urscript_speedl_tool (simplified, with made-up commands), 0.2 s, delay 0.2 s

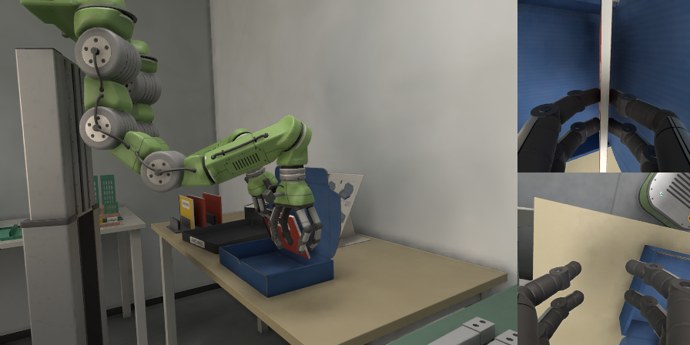R 77 228 791, 1 100 0, -68 0 73, 46, tips 18 -31 147, 18 31 147, -18 31 147, -18 -31 147. L 45 216 1083, 36 91 21, 80 -42 43, 1, tips 18 8 145, 18 -9 146, -18 -9 146, -18 9 146. Base. Camera 388, 0 7 100, 100 4 0

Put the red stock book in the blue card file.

right: speedl(in_tool([0.000, 0.000, 0.000, 0.00, 0.00, 0.00]), a=5)
right: rq_move(162)
right: set_thumb([0.000, 0.000, 0.000])
right: set_index([0.000, 0.000, 0.000])
right: set_middle([0.000, 0.000, 0.000])
right: set_ring([0.000, 0.000, 0.000])
left: speedl(in_tool([-0.010, -0.011, 0.047, 0.00, -0.02, 0.00]), a=5)
left: rq_move(255)
left: set_thumb([0.000, 0.000, 0.000])
left: set_index([0.000, 0.000, 0.000])
left: set_middle([0.000, 0.000, 0.000])
left: set_ring([0.000, 0.000, 0.000])
set_base([0.000, 0.000, 0.00])
